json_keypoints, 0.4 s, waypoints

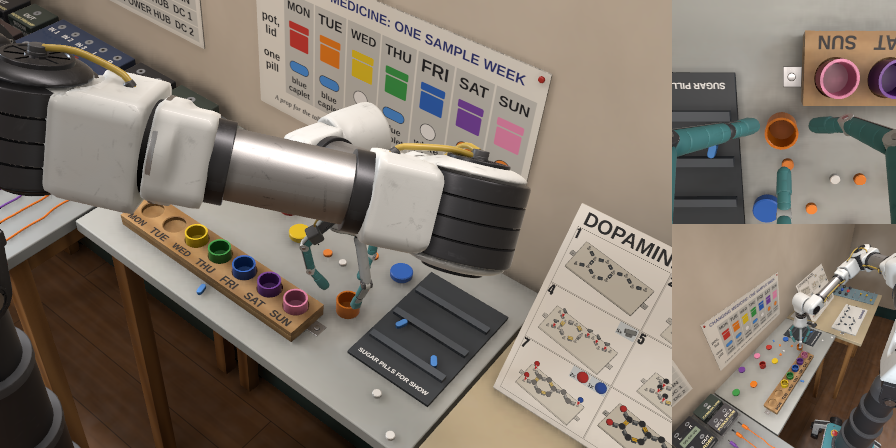R 422 -310 854, 0 1 -100, 64 77 0, 55, tips 0 -34 199, 30 17 199, -29 17 199. Base. Camera -352 -718 1805, 64 36 -68, 51 -86 2
{"arm": {"points": [421.9, -310.6, 974.3, 397.7, -338.9, 854.2, 445.7, -280.9, 854.5], "thumb": [0.0, -33.7, 199.0], "index": [29.6, 17.2, 199.0], "middle": [-29.5, 17.1, 199.5]}, "base": [0.0, 0.0, 0.000]}

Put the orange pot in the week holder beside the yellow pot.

{"arm": {"points": [422.0, -313.6, 963.2, 398.1, -342.4, 843.1, 446.2, -284.5, 843.3], "thumb": [0.0, -33.1, 198.9], "index": [29.8, 17.3, 199.0], "middle": [-29.4, 17.2, 199.5]}, "base": [0.0, -0.1, 0.000]}
